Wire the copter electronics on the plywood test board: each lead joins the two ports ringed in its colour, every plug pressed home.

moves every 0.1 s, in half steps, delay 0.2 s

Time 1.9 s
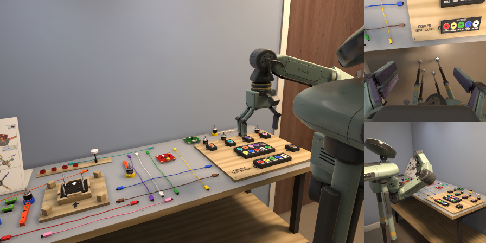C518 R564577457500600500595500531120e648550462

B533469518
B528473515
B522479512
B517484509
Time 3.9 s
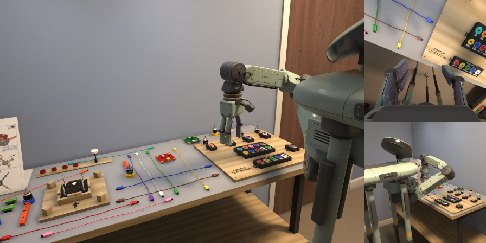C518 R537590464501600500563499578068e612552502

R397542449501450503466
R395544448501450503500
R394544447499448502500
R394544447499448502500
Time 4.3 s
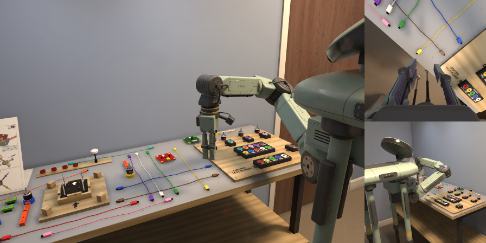C518 R516599453501600500531499595032e586556501

R395544448499450502500
R397544449499450504500
R397544449499450504500
R408538454499454502500e417524451
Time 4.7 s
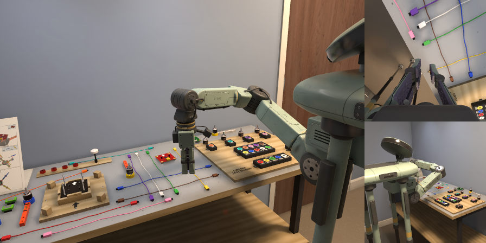C518 R494608442501600500495500600020e562563494

R429528466499466502500e438518460
R455518480501480503500
R478510493501490503500
R487504494499494502500
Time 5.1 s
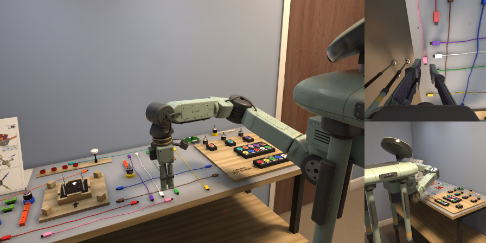C518 R478615434501600500468500595020e549568486

R492502497
R497500498500498500500
R500500500
hold
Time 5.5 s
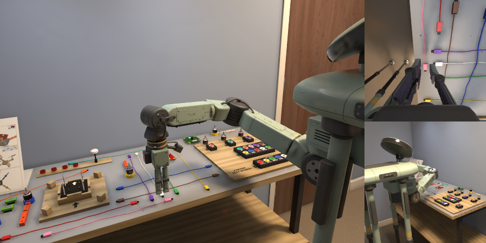C518 R475616433500600500464501593020e548568485

hold
R503514502499498502500
R507530504
R510542507500498500500
R508542505
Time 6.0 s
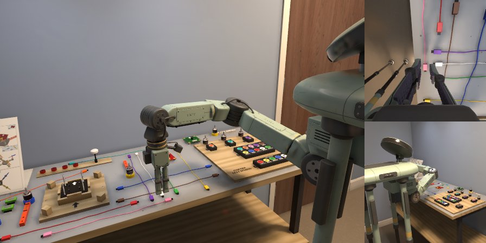C518 R476617433500600500463500593020e548570486

R508538503
R506534502
R502524501
R500514500
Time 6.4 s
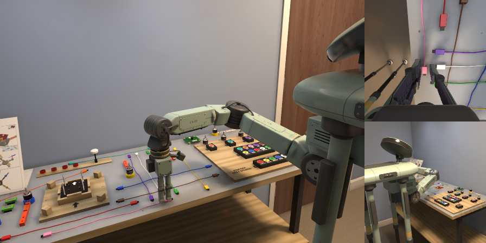C518 R477626434500600500462500593020e549573488

R500508500
hold
R500506500
hold
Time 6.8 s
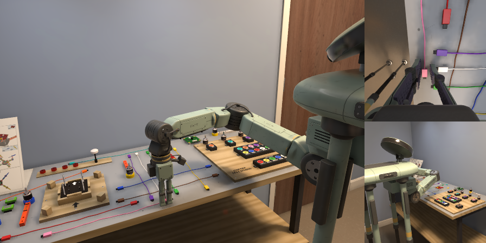C518 R477628434500600500462500593020e549574489

hold
R500502500
R500500500500500500490
hold
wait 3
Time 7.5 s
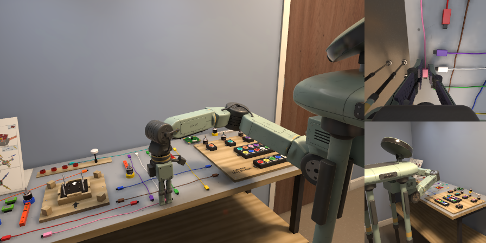C518 R477628434500600500462500593013e549574489

hold
R500486500
R500466500
R500434500501504503500
R498406499501510510500
R497382501500522519500
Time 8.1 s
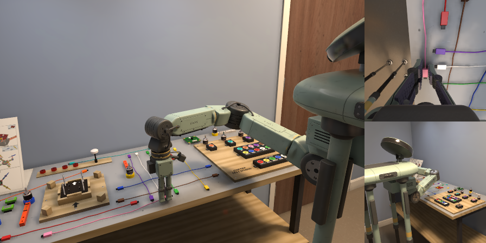C518 R477621434499600500463500593013e550571488

R497368501500532526500e532446499
R498362499496538531500e532456502
R498356499495542537500e532458502
R498352503492546538500e528466501
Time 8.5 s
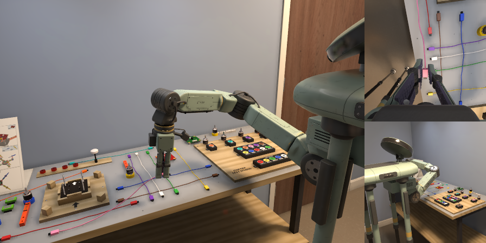C518 R477595434482598501483496598013e555560488

R499352504488548537500e528462497
R499354509482550538500e520470494
R502358511480552537500e520470491
R505354515475554539500e525462490
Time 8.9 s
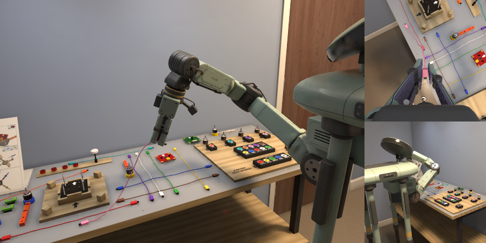C518 R477565435457590503516504599013e561553487

R506356516470554538500e516468487
R514370526467556536500e517474492
R521396538464558529500e527476499
R535428563461566523500e546478513
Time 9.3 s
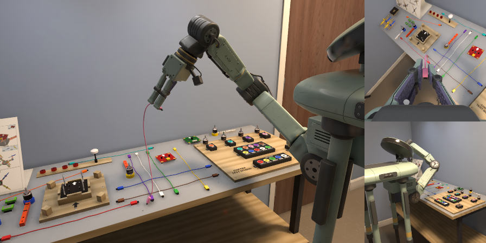C518 R479536438437578507547531582013e565546485

R549460582459570516500e556490524
R559484596458574513500e560500532
R561492600458576513500e561504530
R567494603457578515500e574500529
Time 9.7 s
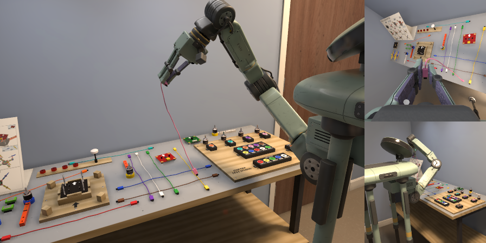C518 R488526454433572517572557540013e575544489

R563494601457576518500e577498524
R567494603458576520500e576502523
R565494602461574523500e565508521
R565500602470566521500e562514522
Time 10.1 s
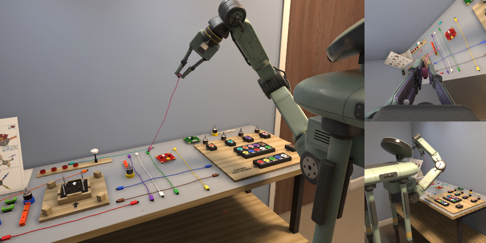C518 R502524475437571531569570479013e591545495

R567510603476558515500e561520520
R569526607489540502500e560526522
R570540608501526491500e566528519
R578554603506516483500e589520510
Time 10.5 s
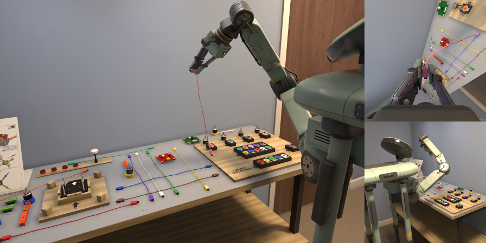C518 R516526496444571543545569443013e604549500

R587562590507510478500e598518504
R599566567505506477500e607516493
R608572547503506478500e617514481
R616574535500506478500e615518474
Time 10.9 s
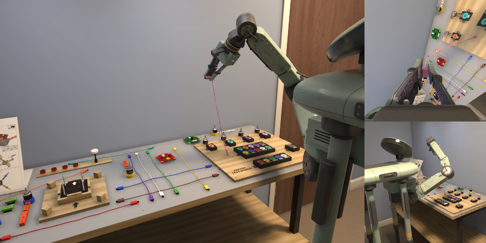C518 R534539515458576550549565442013e624553501

R617576529501506477500e610524471
R618582527500502474500e612522456
R612586525501494472500e604528453
R611592524505484467500e603530445
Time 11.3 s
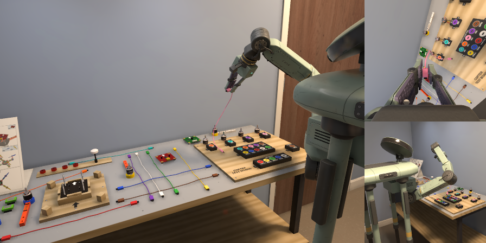C518 R558555522473580553557558441013e648558494

R605596526507478464500e594540447
R605600526505474463500e590534435
R603598524503472462500e581540438
R603592522503468462500e572554444
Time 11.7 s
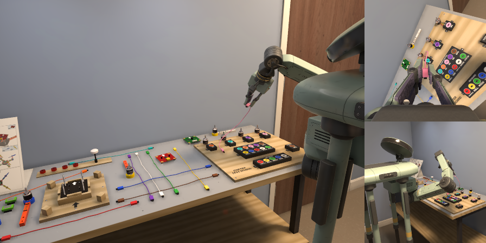C518 R580575527485583553577544453013e668566483

R601592521505462463500
R597578520507450467500
R594568516511436469500
R592558512514426471500
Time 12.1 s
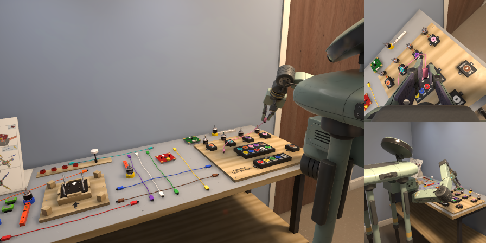C518 R601593532492584554595523478013e683580471

R583554511516424472500
R566554509517440478500
R546560506515458484500
R524552504510476492500
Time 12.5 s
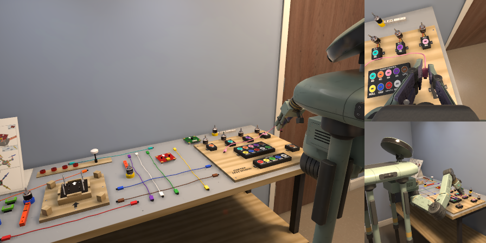C518 R618605534480581556596505528013e692603455

R509538501
R500520500
hold
hold
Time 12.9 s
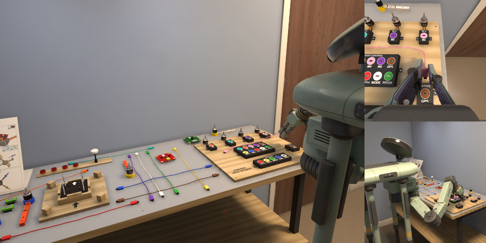C518 R621613534476579557592501538013e693613449

hold
hold
hold
hold
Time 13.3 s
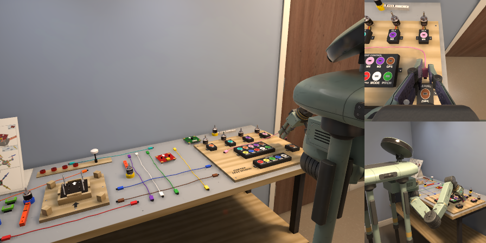C518 R621613534476579557593500538013e693613449

hold
hold
hold
hold
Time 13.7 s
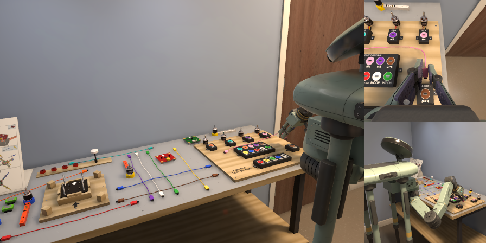C518 R621613534476579557593500538013e693613449

hold
hold
hold
hold
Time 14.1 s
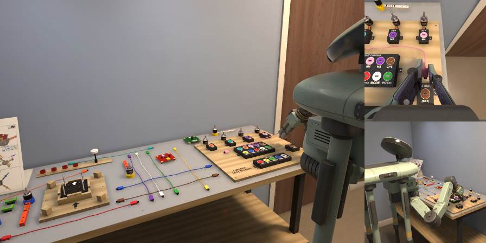C518 R621613534476579557593500538013e693613449

hold
R502524497
R504546493
R504546493
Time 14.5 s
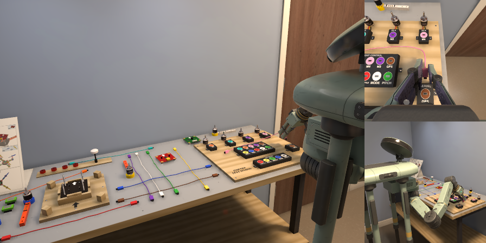C518 R621616534476579557593501538013e693614448

R503530495
R502506494
R504490491
R506482487497502498500
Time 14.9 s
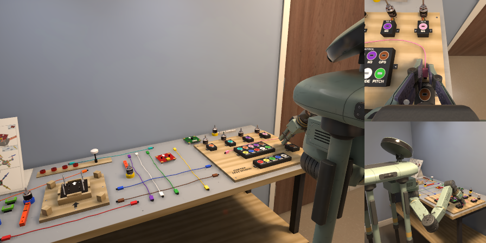C518 R621621533476579557592500538013e693619445

R506482487489502495500
R504490491470500488500
R504496493449498479500
R501502496434498473500
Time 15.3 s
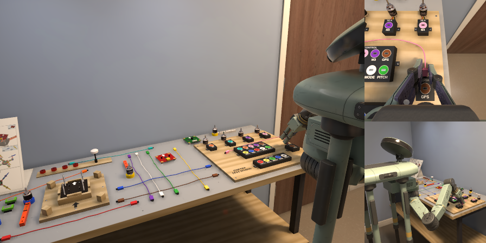C518 R623618531482587545593500538013e693611448

R498504499432500472500e461336582
R500502500448500478500e460362558
R503500499465502484500e465404535
R500502500483500494500e480452516
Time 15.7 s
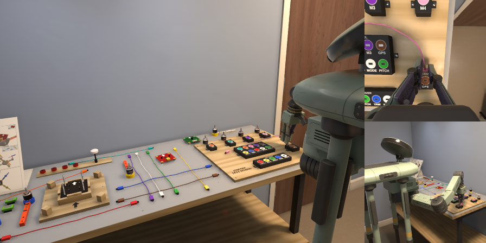C518 R623619530497600508593500538013e686582465

R502498501495500497493
R500488500500500500494
R499476502500500500494e496482499
R498462503
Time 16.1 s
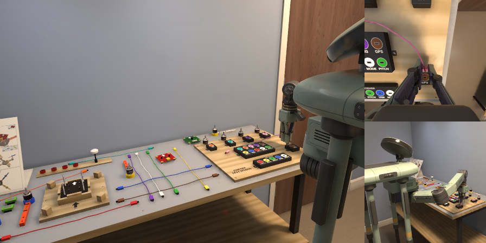C518 R623618530500600500593500538013e684576467

R497454508
R485456533
R471460567
R456472593
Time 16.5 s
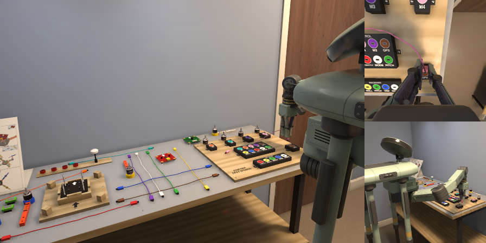C518 R621609533500600500593500538012e681571469

R452484607
R448500616
R450514610
R460522584
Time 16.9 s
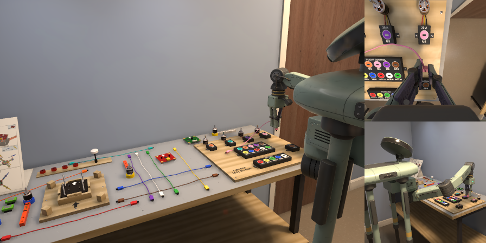C518 R611606557500600498593501538012e666568486

R476522551
R491514525
R498508511
R499504504
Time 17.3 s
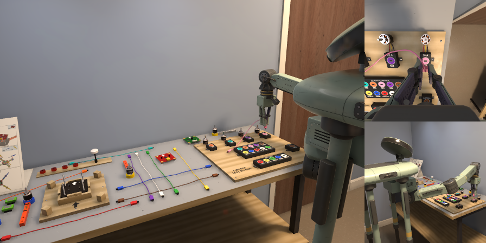C518 R606609566500600499593500538012e656570495

hold
hold
hold
hold
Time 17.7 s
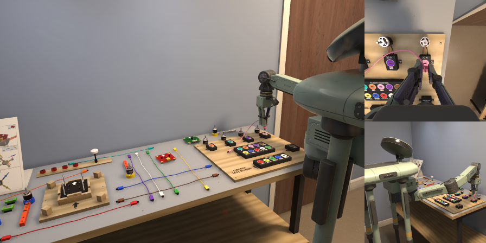C518 R606609567500600500593500538012e656570495

hold
hold
hold
hold
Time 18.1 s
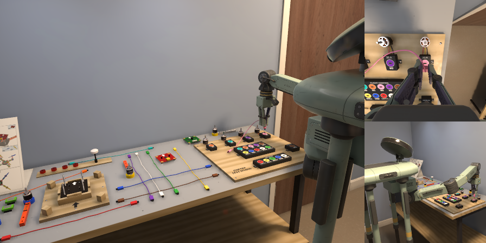C518 R606609567500600500593500538012e656570495

hold
hold
hold
hold
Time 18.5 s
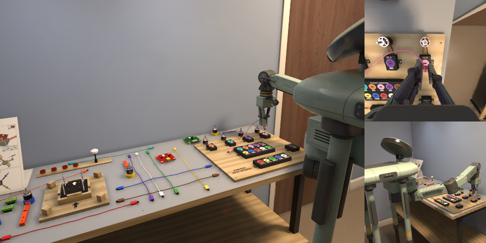C518 R606609567500600500593500538012e656570495

hold
R502512494506500502500
R502522489511500505500
R504524491509500504500
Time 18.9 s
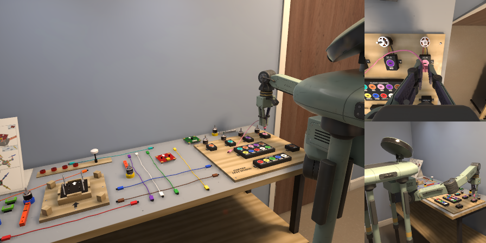C518 R606611566499600502593500538012e657571494

R502518497
R499514502
R498512503
R498508503
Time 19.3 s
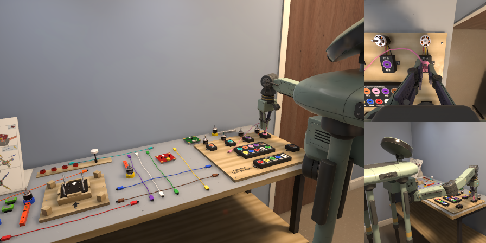C518 R606614566498600505593500538012e661573492

R499508502
R501512503
R501518503
R499522502
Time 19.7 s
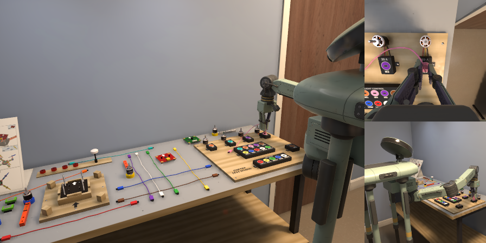C518 R606616566498600505593500538012e661574493

R499524502
R499520502
hold
hold
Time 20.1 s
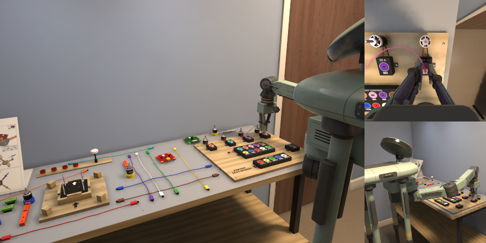C518 R606617566498600506593500538012e661575493

hold
R500510500
R500502500
R500500500
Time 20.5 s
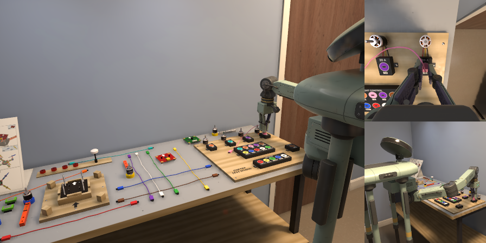C518 R606617566498600506593500538012e661575493

R500498500
hold
hold
hold
